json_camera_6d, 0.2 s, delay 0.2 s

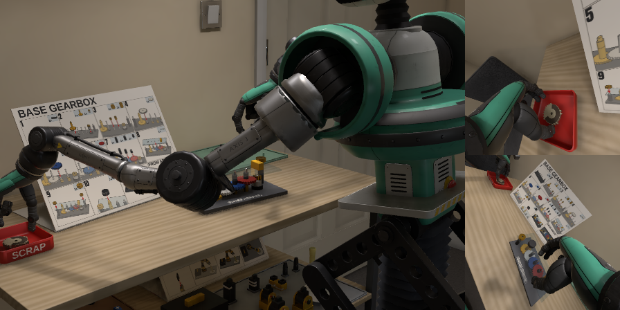R 56 -54 1582, 0 96 27, -96 -8 28, 46, tips 15 16 124, 24 77 125, 6 77 125, -10 40 66, -21 39 60. L -461 146 1376, 0 96 27, 98 5 -20, 61, tips 15 -9 124, 24 -85 126, 6 -84 125, -10 -40 65, -22 -39 59. Base. Camera 580, 0 -96 -28
{"right": {"position": [0.056, -0.054, 1.582], "rotation": [-0.289, 0.262, -0.921, -0.957, -0.076, 0.279], "gripper": 0.046, "thumb": [0.015, 0.016, 0.124], "index": [0.024, 0.077, 0.125], "middle": [0.006, 0.077, 0.125], "ring": [-0.010, 0.040, 0.066], "little": [-0.021, 0.039, 0.060]}, "left": {"position": [-0.461, 0.146, 1.376], "rotation": [0.203, -0.269, 0.941, 0.979, 0.053, -0.196], "gripper": 0.061, "thumb": [0.015, -0.009, 0.124], "index": [0.024, -0.085, 0.126], "middle": [0.006, -0.084, 0.125], "ring": [-0.010, -0.040, 0.065], "little": [-0.022, -0.039, 0.059]}, "base": [0.000, 0.000, 0.000]}

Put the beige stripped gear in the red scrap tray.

{"right": {"position": [0.056, -0.054, 1.582], "rotation": [-0.289, 0.263, -0.920, -0.957, -0.075, 0.279], "gripper": 0.046, "thumb": [0.015, 0.017, 0.124], "index": [0.024, 0.077, 0.125], "middle": [0.006, 0.077, 0.125], "ring": [-0.010, 0.040, 0.066], "little": [-0.021, 0.039, 0.060]}, "left": {"position": [-0.402, 0.094, 1.357], "rotation": [0.203, -0.269, 0.941, 0.979, 0.050, -0.197], "gripper": 0.061, "thumb": [0.015, -0.008, 0.124], "index": [0.024, -0.085, 0.126], "middle": [0.006, -0.084, 0.125], "ring": [-0.010, -0.040, 0.066], "little": [-0.021, -0.039, 0.060]}, "base": [0.000, 0.000, 0.000]}
